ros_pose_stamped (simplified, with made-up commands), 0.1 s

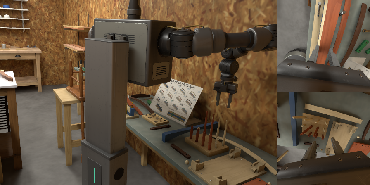R 449 -315 283, 0 0 -100, 12 -99 0, 48. L 525 579 159, 15 5 -99, 94 -33 12, 31. Base. Camera -776 -773 667, 73 63 -27, 67 -74 5
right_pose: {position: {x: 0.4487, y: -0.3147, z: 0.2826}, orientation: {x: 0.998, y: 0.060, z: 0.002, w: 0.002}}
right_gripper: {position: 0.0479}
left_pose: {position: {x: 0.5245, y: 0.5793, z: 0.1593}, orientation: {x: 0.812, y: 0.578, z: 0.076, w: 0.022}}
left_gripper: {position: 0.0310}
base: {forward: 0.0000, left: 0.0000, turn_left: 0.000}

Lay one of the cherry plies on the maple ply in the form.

right_pose: {position: {x: 0.4490, y: -0.3149, z: 0.2824}, orientation: {x: 0.998, y: 0.060, z: 0.001, w: 0.002}}
left_pose: {position: {x: 0.5247, y: 0.5794, z: 0.1391}, orientation: {x: 0.813, y: 0.577, z: 0.076, w: 0.022}}
left_gripper: {position: 0.0000}
